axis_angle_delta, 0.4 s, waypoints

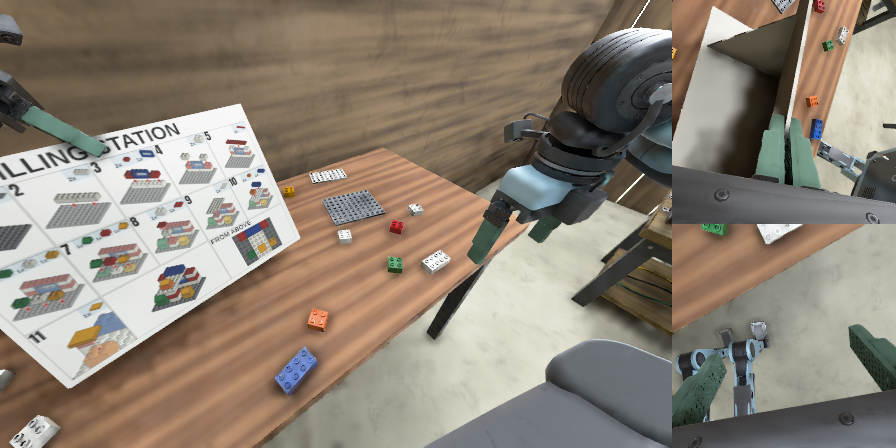R 362 -351 200, 1 0 -100, 0 -100 0, 110. L 643 183 310, -11 -67 -73, -79 -39 47, 3. Base. Head -20 42. Camera 224 -30 454, 70 -25 -67, -34 -94 0

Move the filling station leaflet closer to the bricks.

right position: 0.0 0.1 0.1; rotation: -0.97 -0.26 0.01 0.1
left position: -3.0 8.7 0.6; rotation: -0.06 0.00 1.00 12.2; gripper: 0.0
base: 0.0 0.0 0.0
